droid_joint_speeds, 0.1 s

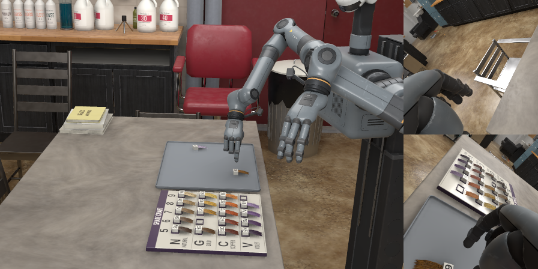R joints 4 106 -40 136 107 -19 -44, 362 -271 838, 1 3 -100, 46 89 4, 22, tips 17 19 123, 26 73 125, 6 44 75, -13 40 66. L joints -11 82 35 134 64 -104 72, 434 442 1152, 0 0 -100, -71 -70 0, 96, tips 17 13 122, 29 -106 123, 6 -107 125, -18 -107 121. Torso joints 658. Base. Camera 945 1599 1633, -22 -91 -34, -97 22 2

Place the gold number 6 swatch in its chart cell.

[0.04, -0.53, -0.08, -0.30, -0.22, -0.37, -0.30, 0.77, 0.000, 0.000, 0.000, 0.000, 0.000, 0.000, 0.000, 0.000, 0.000, 0.000, 0.000, 0.000, 0.00, 0.01, -0.01, 0.00, 0.00, 0.01, 0.01, 0.00, 0.000, 0.000, 0.000, 0.000, 0.000, 0.000, 0.000, 0.000, 0.000, 0.000, 0.000, 0.000, 0.001, 0.000, 0.000, 0.00]
